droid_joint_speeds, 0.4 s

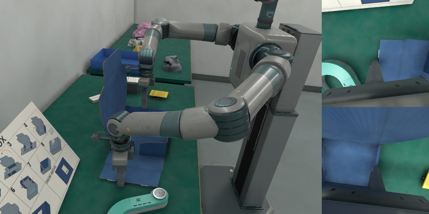R joints 90 14 -101 98 -91 80 -87, 562 17 97, 0 -1 -100, -15 -99 0, 0. L joints 83 56 -103 84 87 -71 32, 629 461 12, 0 1 -100, 6 -100 -1, 0. Torso joints 688. Base. Camera 549 1132 715, -6 -87 -48, -100 2 8

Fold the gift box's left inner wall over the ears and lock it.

[0.00, 0.01, 0.00, 0.01, 0.00, 0.00, 0.00, 1.00, 0.09, 0.01, -0.07, 0.05, 0.04, -0.01, 0.03, 1.00, -0.001, 0.000, 0.000, 0.000]
